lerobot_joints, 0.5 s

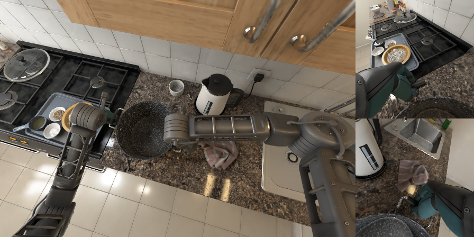R joints 76 20 -97 112 -106 96 21, 374 4 1046, 18 40 -90, -24 -87 -44, 0, tips 16 46 121, 21 56 125, 6 49 123, -10 40 59. L joints -1 27 -4 125 13 -104 97, 457 309 1042, 22 -41 -89, -25 -90 36, 0, tips 16 -44 122, 22 -55 125, 4 -47 122, -12 -48 121. Torso joints 677. Base. Head 5 67. Camera 218 5 1657, 39 3 -92, 9 -100 0
{"right_j1.pos": 76.1, "right_j2.pos": 19.8, "right_j3.pos": -97.3, "right_j4.pos": 112.1, "right_j5.pos": -106.0, "right_j6.pos": 95.6, "right_j7.pos": 21.3, "right_grip.pos": 0, "right_thumb_x.pos": 15.7, "right_thumb_y.pos": 46.4, "right_thumb_z.pos": 121.3, "right_index_x.pos": 21.2, "right_index_y.pos": 55.7, "right_index_z.pos": 124.5, "right_middle_x.pos": 5.6, "right_middle_y.pos": 48.8, "right_middle_z.pos": 122.6, "right_ring_x.pos": -9.9, "right_ring_y.pos": 40.3, "right_ring_z.pos": 59.2, "left_j1.pos": -0.5, "left_j2.pos": 27.4, "left_j3.pos": -3.6, "left_j4.pos": 125.1, "left_j5.pos": 12.6, "left_j6.pos": -103.9, "left_j7.pos": 97.3, "left_grip.pos": 0, "left_thumb_x.pos": 16.0, "left_thumb_y.pos": -43.9, "left_thumb_z.pos": 122.1, "left_index_x.pos": 22.0, "left_index_y.pos": -55.3, "left_index_z.pos": 125.0, "left_middle_x.pos": 4.0, "left_middle_y.pos": -46.7, "left_middle_z.pos": 121.8, "left_ring_x.pos": -12.3, "left_ring_y.pos": -47.7, "left_ring_z.pos": 121.0, "t1.pos": 677.4, "forward.pos": 0.0, "left.pos": 0.0, "turn_left.pos": 0.0, "pan.pos": 5.0, "tilt.pos": 67.0}

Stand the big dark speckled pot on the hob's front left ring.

{"right_j1.pos": 82.1, "right_j2.pos": 18.8, "right_j3.pos": -93.8, "right_j4.pos": 122.2, "right_j5.pos": -95.1, "right_j6.pos": 99.6, "right_j7.pos": 41.0, "right_grip.pos": 1, "right_thumb_x.pos": 19.7, "right_thumb_y.pos": 74.4, "right_thumb_z.pos": 105.3, "right_index_x.pos": 19.2, "right_index_y.pos": 34.7, "right_index_z.pos": 114.6, "right_middle_x.pos": 4.8, "right_middle_y.pos": 39.2, "right_middle_z.pos": 117.1, "right_ring_x.pos": -9.9, "right_ring_y.pos": 41.3, "right_ring_z.pos": 57.2, "left_j1.pos": 6.8, "left_j2.pos": 29.2, "left_j3.pos": -3.0, "left_j4.pos": 129.8, "left_j5.pos": 20.4, "left_j6.pos": -112.2, "left_j7.pos": 90.2, "left_grip.pos": 0, "left_thumb_x.pos": 20.3, "left_thumb_y.pos": -75.0, "left_thumb_z.pos": 103.4, "left_index_x.pos": 19.0, "left_index_y.pos": -32.8, "left_index_z.pos": 114.4, "left_middle_x.pos": 5.2, "left_middle_y.pos": -41.7, "left_middle_z.pos": 119.5, "left_ring_x.pos": -11.5, "left_ring_y.pos": -43.9, "left_ring_z.pos": 119.1, "t1.pos": 678.5, "forward.pos": 0.0, "left.pos": 0.0, "turn_left.pos": 0.0, "pan.pos": 5.2, "tilt.pos": 67.0}
